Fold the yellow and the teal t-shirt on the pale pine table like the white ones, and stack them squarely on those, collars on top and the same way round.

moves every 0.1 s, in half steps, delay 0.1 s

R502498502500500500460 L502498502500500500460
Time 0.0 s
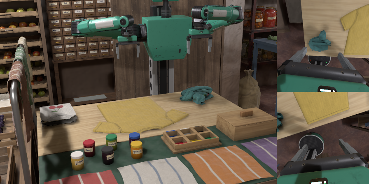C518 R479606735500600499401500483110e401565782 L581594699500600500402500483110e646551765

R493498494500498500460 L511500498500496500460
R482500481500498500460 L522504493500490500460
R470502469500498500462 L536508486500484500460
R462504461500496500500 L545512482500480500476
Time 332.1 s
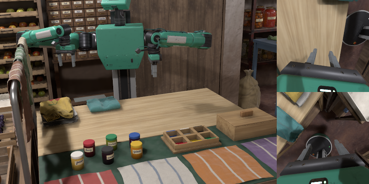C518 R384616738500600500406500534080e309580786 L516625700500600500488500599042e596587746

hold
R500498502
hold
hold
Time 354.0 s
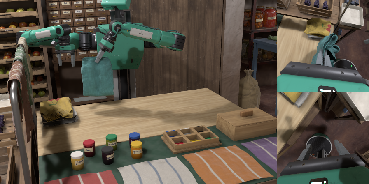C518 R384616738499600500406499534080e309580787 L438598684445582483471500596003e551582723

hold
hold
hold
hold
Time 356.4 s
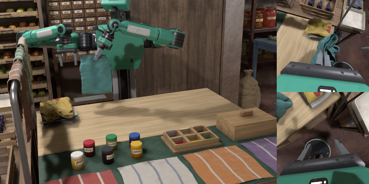C518 R388615737504598482401506508080e308581790 L435596689447582477461500592003e550578723

R511496498488482497500 L496492516500492500500
R513494499486482497500 L496492516500492500500
R515494499486482497500 L496492516500492500500
R513494497486482499500 L494492515500492500500
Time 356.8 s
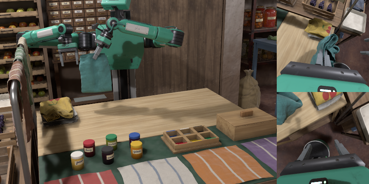C518 R390614736509596475400508496080e307582792 L434595691449582475456500590003e549576724

R513496497488482499500 L494492515500492500500
R513496499488482497500 L496492516500492500500
R513494499486482497500 L497492514500492500500
R513494499486482497500 L496492516500492500500
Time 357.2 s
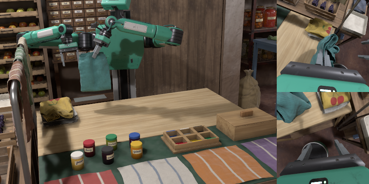C518 R393614735515593467402508480080e306584795 L433594694451582472450500587003e548574724

R513494499488484497500 L496492516500492500500
R513496499488484497500 L497492514500492500500
R513496499488484499500 L497492512500494500500
R512496501490486500500 L497492512500494502500
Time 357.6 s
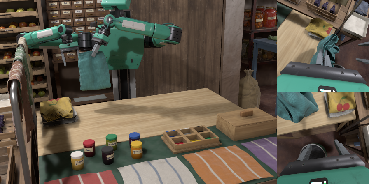C518 R395613734520590462405508469080e306585798 L432593696452582469446500584003e547572724

R510494500490486498500 L497492512500494502500
R510494500492488498500 L497494512500494500500
R510496500492488498500 L497494512500494500500
R508496500492490498500 L498496510
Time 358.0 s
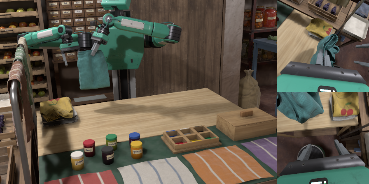C518 R397613734525587458409506459080e305586800 L430591699453582467442500582003e545570724

R506496501494492499500 L500496508500496500500
R506496501494492499500 L500496508
R506496501496494499500 L501494506500496500500
R506498501496496499500 L501496504
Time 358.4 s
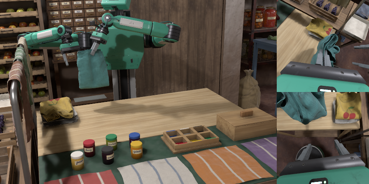C518 R398612734528585456412505454080e305587802 L430591700454582466441500580003e545569724

L501496504
hold
hold
hold
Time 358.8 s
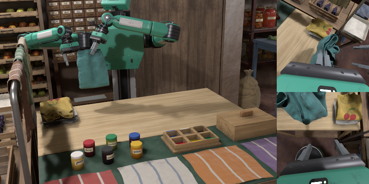C518 R398612734529585455412505453080e304587802 L430591700454582466440500580003e544569724

hold
hold
hold
hold
hold
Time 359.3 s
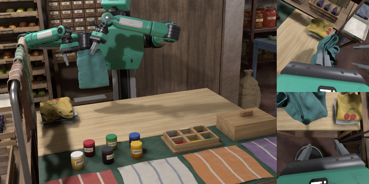C518 R398612734529585455412505453080e304587802 L430591700454582466440500580003e544569724

hold
hold
B503500495
B513499483
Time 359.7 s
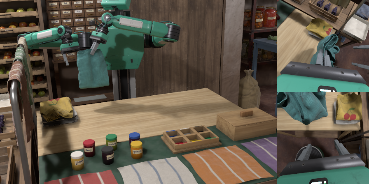C518 R398612734529585455412505453080e304587803 L429591700454582466440500580003e544569724

R502498500 B527497465
R499500496500498500500 B539496449
B547495439
R500500500500500500500 B550494435
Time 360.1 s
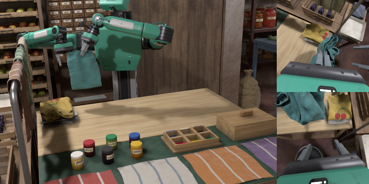C518 R382612729523585452407505464080e299587810 L409591691450582473452500587003e526569699

B547494438
R505496507 B540495445
B529497460
B516499478
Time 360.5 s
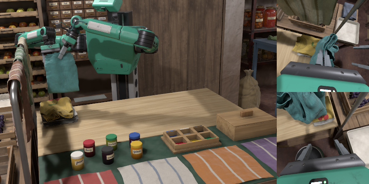C518 R364613726515585449402505480080e295587820 L384591685447582481466500594003e501568675

hold
hold
R503496503
hold
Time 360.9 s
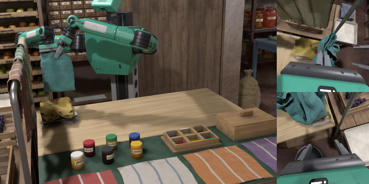C518 R364612727514585448402505481080e295587820 L383590685446582481467500594003e500568673

hold
hold
hold
hold
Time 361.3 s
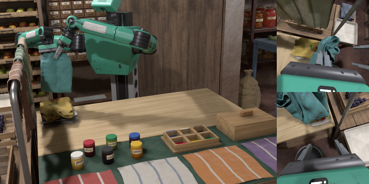C518 R363612726514585449402505481080e295587820 L383591685446582481467500594003e499569673

hold
hold
hold
hold
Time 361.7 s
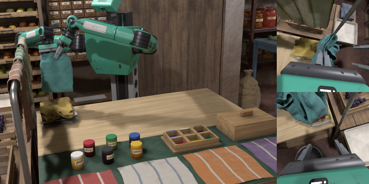C518 R363612726514585449402505481080e295587820 L383591685446582481467500594003e499569673

hold
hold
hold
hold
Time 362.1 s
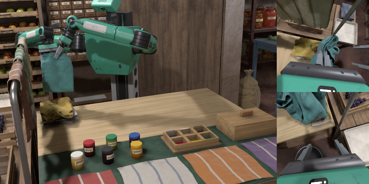C518 R363612726514585449402505481080e295587820 L383591685446582481467500594003e499569673

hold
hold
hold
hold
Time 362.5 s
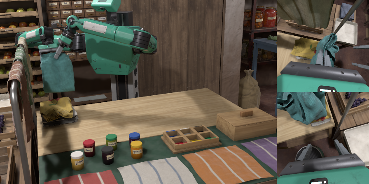C518 R363612726514585449402505481080e295587820 L383591685446582481467500594003e499569673

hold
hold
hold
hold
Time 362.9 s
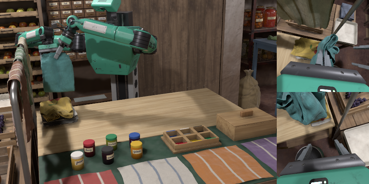C518 R363612726514585449402505481080e295587820 L383591685446582481467500594003e499569673

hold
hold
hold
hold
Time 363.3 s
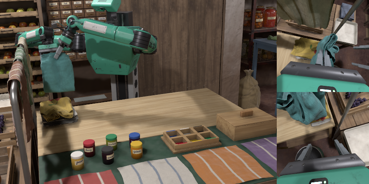C518 R363612726514585449402505481080e295587820 L383591685446582481467500594003e499569673

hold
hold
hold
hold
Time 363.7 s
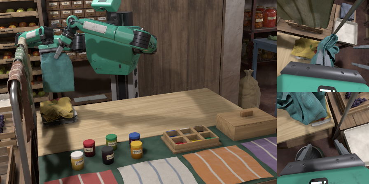C518 R363612726514585449402505481080e295587820 L383591685446582481467500594003e499569673

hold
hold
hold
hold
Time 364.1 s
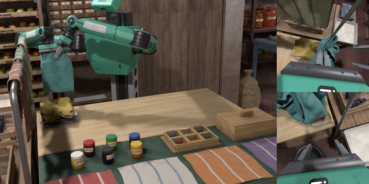C518 R363612726514585449402505481080e295587820 L383591685446582481467500594003e499569673

R502498500500500500530 L502498502502500500500
L500500502504500501500
L498500502505500503500
L496500501507500504500
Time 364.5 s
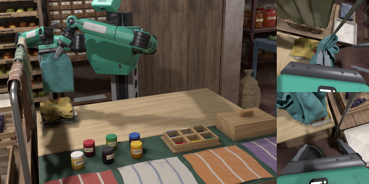C518 R363612726514585449402505481110e295587820 L382591685446582483467497594003e499570673

L494502501509498504500
L491504502513498505500
L491504502513500505500
L489502502515500506500
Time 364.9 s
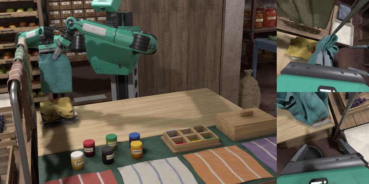C518 R363612726514585449402505481110e295587820 L380592685444582488466490593003e499572672

L489502502515498507500
L489502502515498507500
L491502502513498505500
L491502502513498505500
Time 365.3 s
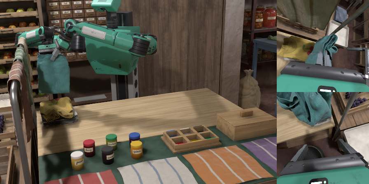C518 R363612726514585449402505481110e295587820 L377593684440580497466477591003e497577671

L491502502511500505500
L494500501509500504500
L498500502507500504500
L500498502
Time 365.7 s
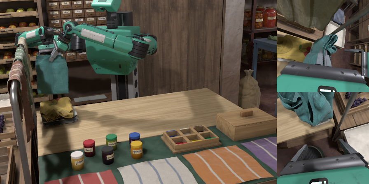C518 R363612726514585449402505481110e295587820 L376594684438578503466470589003e497580671

hold
hold
hold
hold
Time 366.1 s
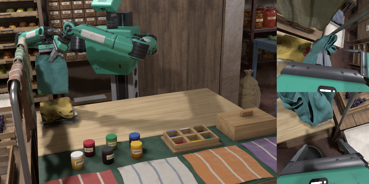C518 R363612726514585449402505481110e295587820 L375594684437578503466469589003e497581671

hold
hold
hold
hold
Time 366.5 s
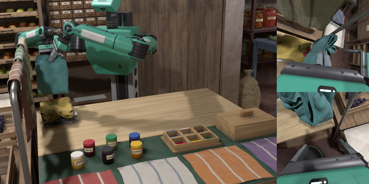C518 R363612726514585449402505481110e295587820 L375594684437578503466470589003e497581671

hold
hold
L503498503502498500500
L503500505502496500500
L505500505502496500500
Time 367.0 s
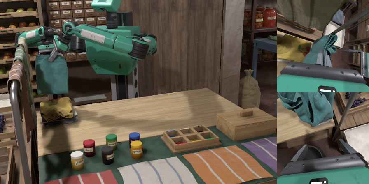C518 R363612726514585449402505481110e295587820 L375594684437578503466469589003e497581671

L505500505503496503500
L505502503503496503500
L505506503504494501500
L505506503504494501500
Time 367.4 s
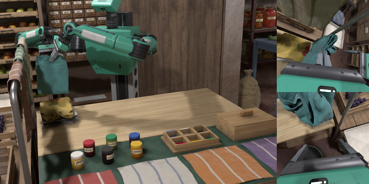C518 R363612726514585449402505481110e295587820 L376594685436577502463467587003e498581671

L505508505504494501500
L505510503503494503500
L504510501503494503500
L504514501503496503500
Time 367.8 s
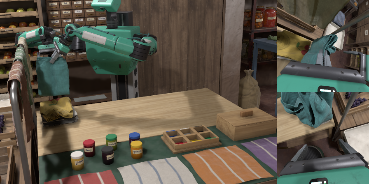C518 R363612726514585449402505481110e295587820 L376597686436576501459464584003e499583670

L504518501506498501500
L504522499507500504500
L505522497507500504500
L506518493505502503500e509516498
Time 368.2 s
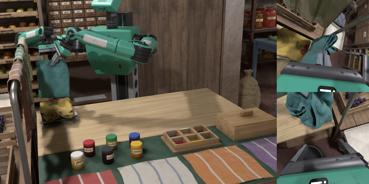C518 R363612726514585449402505481110e295587820 L376601685435576503459461582003e500587670

L507512489505502503500
L508508483505502503500
L509508479505500503500
L509506477505500503500
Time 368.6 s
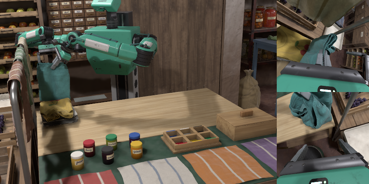C518 R363612726514585449402505481110e295587820 L377604683433574507461457581003e502590670

L507506477505502503500
L507506479505502503500
L509506479506500501500
L508504481506500501500
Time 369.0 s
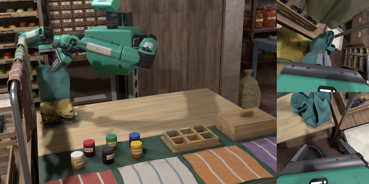C518 R363612726514585449402505481110e295587820 L379606677431572511463452579003e505595669

L508504481503502503500
L508506483503502503500
L506504485503500503500
L506504485505500503500
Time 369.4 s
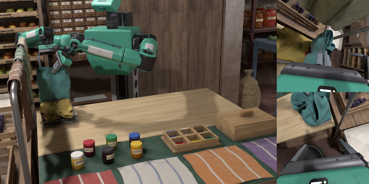C518 R363612726514585449402505481110e295587820 L380608674431571513464450578003e506597669

L505504487
L507502487504502501500
L507500489504500501500
L507502489
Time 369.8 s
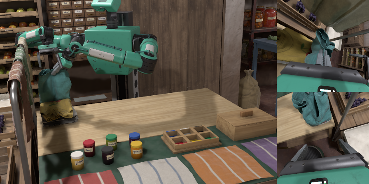C518 R363612726514585449402505481110e295587820 L380609670430570516465447577003e507599669

L504502493502500502500
L503500497
hold
L504498501
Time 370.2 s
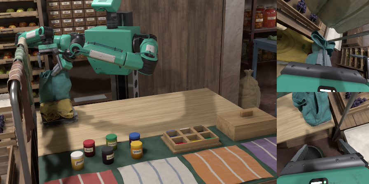C518 R363612726514585449402505481110e295587820 L381609668429569517465445576003e507601669

hold
hold
hold
hold
